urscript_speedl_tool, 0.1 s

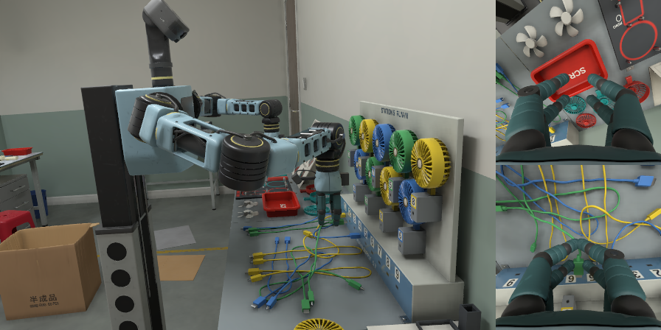R 186 366 936, -1 100 0, 9 0 100, 0, tips 19 -5 131, 19 4 131, -19 13 131, -19 -13 131. L 78 325 1430, 0 100 0, 49 0 87, 25, tips 18 21 131, 19 -20 131, -19 -21 131, -19 21 131. Base. Camera 1288, -1 22 98, 100 7 0

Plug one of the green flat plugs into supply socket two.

speedl(in_tool([0.012, 0.268, 0.060, 0.00, 0.01, -0.13]), a=5) # right
rq_move(255) # right
set_thumb([0.000, 0.035, -0.036]) # right
set_index([0.000, -0.034, -0.065]) # right
set_middle([0.000, -0.039, -0.060]) # right
set_ring([0.000, 0.039, -0.060]) # right
speedl(in_tool([0.000, 0.000, 0.000, 0.00, 0.00, 0.00]), a=5) # left
rq_move(197) # left
set_thumb([0.000, 0.000, 0.000]) # left
set_index([0.000, 0.000, 0.000]) # left
set_middle([0.000, 0.000, 0.000]) # left
set_ring([0.000, 0.000, 0.000]) # left
set_base([0.000, 0.000, 0.00])
